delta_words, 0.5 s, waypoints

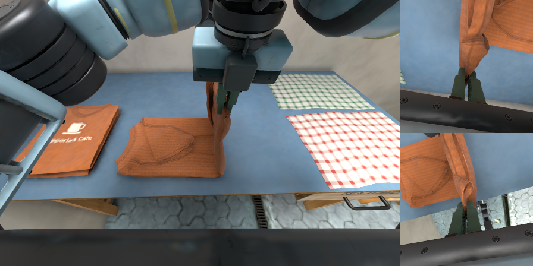R 47 171 200, -1 99 13, 100 1 -5, 5. L 47 184 400, 0 97 24, -100 -1 4, 7. Base. Head 0 52. Camera 1253, 0 78 62, 100 0 0

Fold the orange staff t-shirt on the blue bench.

R right 20 near 1 tipaway 0 close 5 L right 20 tipaway 0 close 1 B501521500 E499499
